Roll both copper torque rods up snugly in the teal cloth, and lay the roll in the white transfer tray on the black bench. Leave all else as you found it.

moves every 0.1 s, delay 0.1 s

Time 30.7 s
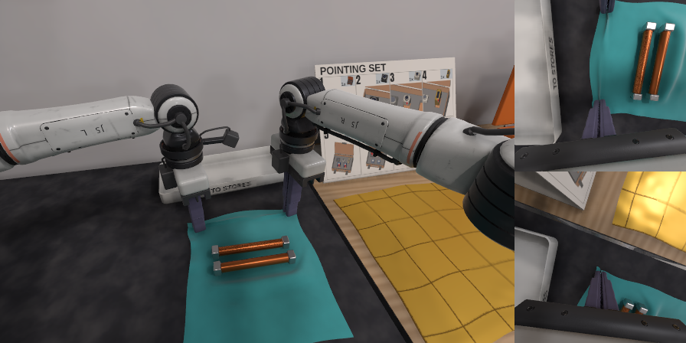C536 R518603353500600500541500409002e560535291 L468604342500600501542500409002e403537303

R503484488 L501482490
R505474478 L503473481
R506472469 L504473472
R507479462 L505479466
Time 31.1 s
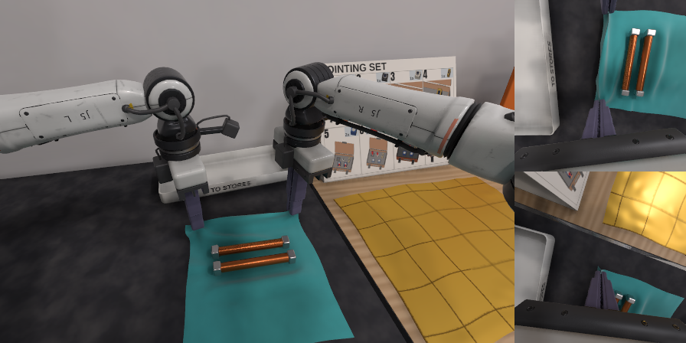C536 R520594344500600501541501409002e571529289 L469594334500600501542501409002e401531301

R508487458 L507488462
R509497457 L507498461
R509506458e528497490 L507506462
R507516463 L506516468
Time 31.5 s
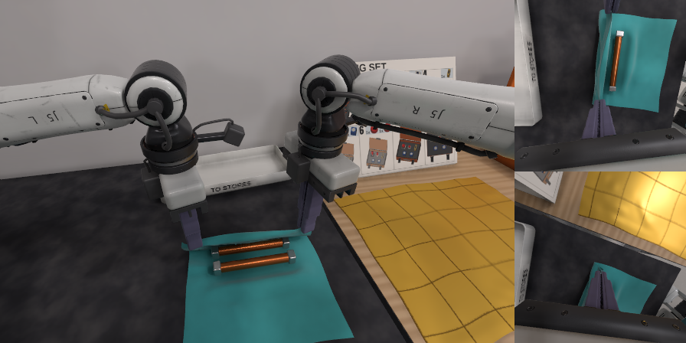C536 R523592326500600501541501409002e586526284 L472592317500600501542501409002e399530299

R506522471 L504523475
R504523481 L503523484
R503519489499500500518 L502518491499500500518
R501510495 L501510496
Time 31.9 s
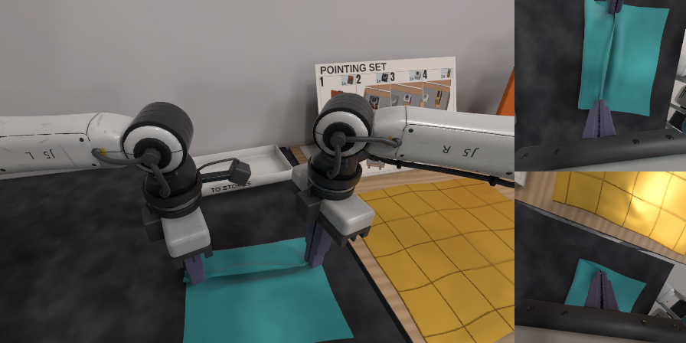C536 R525601317500600500541500409002e592530282 L474601309500600500542500409002e399534300

R501504498 L499504498
hold
hold
hold
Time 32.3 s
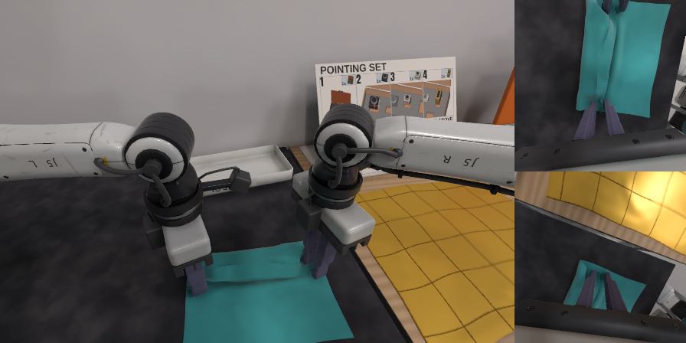C536 R525602316500600500541500409020e592530282 L473602309500600500542500409020e399534300

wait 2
R500490499 L501489499
R501480496500500500503 L501479496500500500503
R503476486500500500503 L503476484
R505479474500500500505 L505479471500500500505e504485500
